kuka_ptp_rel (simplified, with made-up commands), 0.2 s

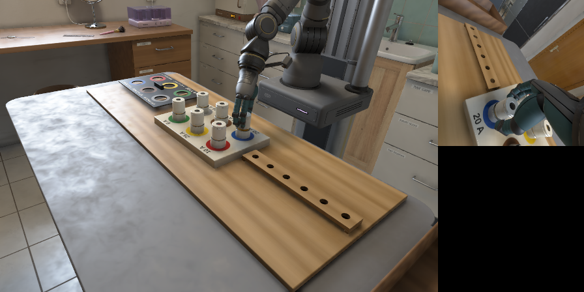R joints -54 19 -41 115 52 22 -53, 487 164 80, -2 -1 -100, 89 46 -2, 45, tips 13 10 104, 20 68 105, 6 68 105. Torso joints 500. Base. Camera 967 650 408, -55 -66 -52, -79 62 4

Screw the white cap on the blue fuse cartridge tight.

PTP_REL {A1 10.37, A2 4.58, A3 5.84, A4 -7.25, A5 1.30, A6 15.99, A7 -19.83}
GRIP(45.4)
